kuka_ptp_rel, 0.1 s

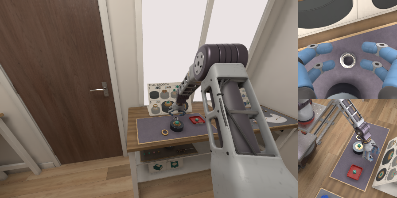R joints 14 41 91 1 23 89, 1005 -172 849, 40 -9 -91, -24 -97 -1, 48, tips 18 -32 131, 18 32 131, -18 32 131, -18 -32 131. Torso joints 328. Camera 329 175 1332, 89 -14 -43, -16 -99 0

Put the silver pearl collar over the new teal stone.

GRIP(48.2)
